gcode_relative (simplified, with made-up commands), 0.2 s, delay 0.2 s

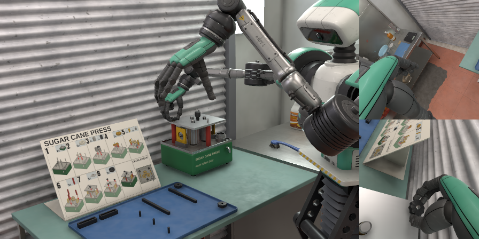R 385 -722 228, 0 0 -100, 98 22 0, 26, tips 15 28 125, 24 69 126, 6 70 125, -9 40 65, -21 39 59. L 505 207 526, 0 0 -100, -100 0 0, 96, tips 15 12 123, 21 -106 124, 4 -106 125, -13 -107 122, -28 -104 102. Base. Camera 688 1154 739, -17 -95 -26, -98 18 -4

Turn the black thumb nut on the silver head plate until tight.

T1 G91 G1 X-0.7 Y0.2 Z-1.2 A0.0 B0.4 C-15.1 S9.2
T1 M100 (thumb) -0.2 1.3 0.2
T1 M100 (index) 0.0 -1.6 -0.1
T1 M100 (middle) 0.1 -1.0 1.2
T1 M100 (ring) 0.0 0.0 -2.1
T1 M100 (little) 0.9 0.0 -1.2
M100 (base) 0.0 0.0 0.1
